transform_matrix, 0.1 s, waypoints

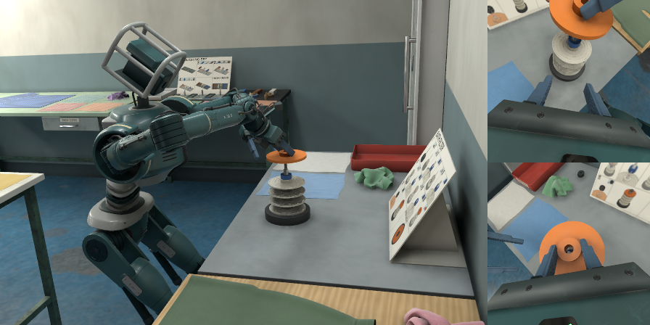R 504 -1 232, 46 53 -71, 76 -65 1, 43. L 411 115 182, 45 -55 -70, -77 -63 0, 62. Base. Camera 823 -1546 712, -27 91 -31, 96 27 -6
right matrix: 0.457 0.760 0.461 0.504 0.541 -0.649 0.534 -0.001 0.706 0.005 -0.708 0.232; gripper: 0.043
left matrix: 0.445 -0.775 0.449 0.411 -0.544 -0.632 -0.552 0.115 0.712 0.001 -0.703 0.182; gripper: 0.062
base: 0.000 0.000 0.000

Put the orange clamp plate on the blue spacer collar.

right matrix: 0.466 0.763 0.448 0.499 0.538 -0.647 0.541 0.004 0.702 -0.011 -0.712 0.228; gripper: 0.039
left matrix: 0.439 -0.775 0.454 0.411 -0.545 -0.632 -0.552 0.115 0.715 -0.005 -0.700 0.182
